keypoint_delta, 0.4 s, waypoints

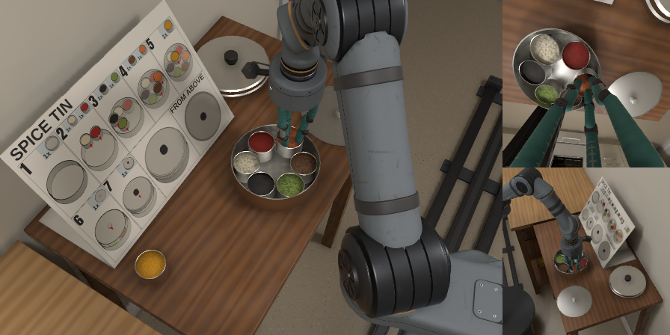R 83 847 612, 0 100 0, -36 0 93, 31. Camera 914, 0 85 53, 100 0 0

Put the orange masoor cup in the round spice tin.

R500511500498499504502499496
